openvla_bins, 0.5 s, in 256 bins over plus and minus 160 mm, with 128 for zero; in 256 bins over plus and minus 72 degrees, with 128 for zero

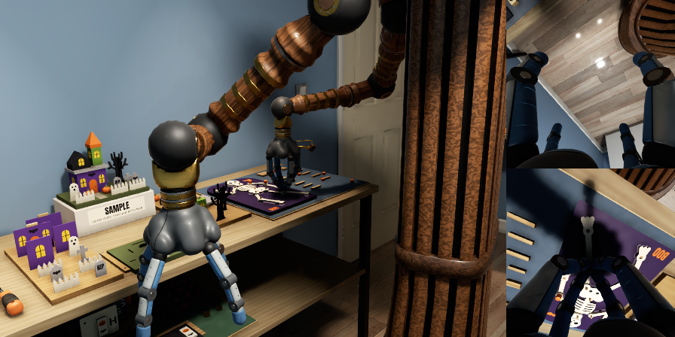R 115 57 1696, 4 96 26, -92 14 -37, 9, tips 0 -15 178, 15 0 178, -1 14 178, -15 -1 178. L -117 234 818, 5 97 26, 53 -24 81, 195, tips 0 110 179, 110 0 179, 0 -110 179, -110 0 179. Base. Camera 559, -4 -97 -26

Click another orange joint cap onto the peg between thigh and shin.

129 138 130 128 128 128 12 128 122 131 135 129 131 128 138 133 120 127 132 128 128 128 128 128 128 255 128 128 128 128 128 128 128 128 128 128 128 128 128 128 128
